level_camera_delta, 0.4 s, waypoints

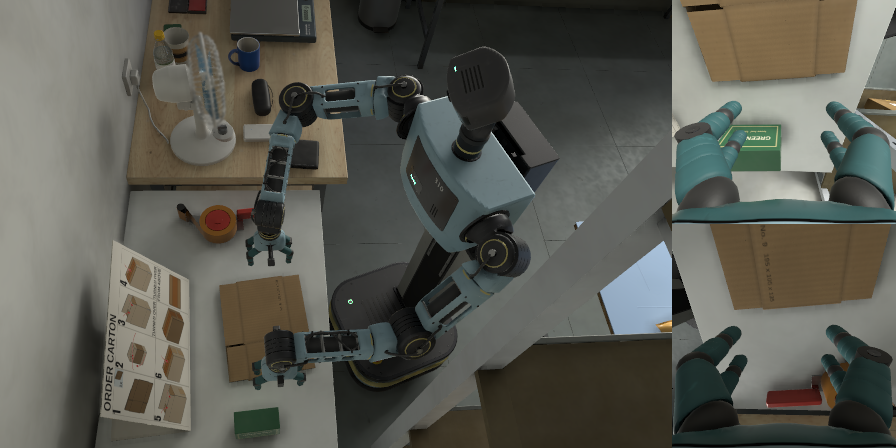R -45 1384 721, 0 100 0, -99 0 -13, 88, tips 18 -52 131, 19 52 131, -19 52 131, -19 -52 131. L 0 1383 379, 0 100 0, 99 0 12, 88, tips 19 52 131, 19 -52 131, -19 -52 131, -19 52 131. Base. Camera 1489, 9 85 51, 99 -10 0

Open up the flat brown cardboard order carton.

R464579506500491500499t500500500m500500500r500500500 L492581492500491501499t500499500i500500501m500500501r500501501 B500500500
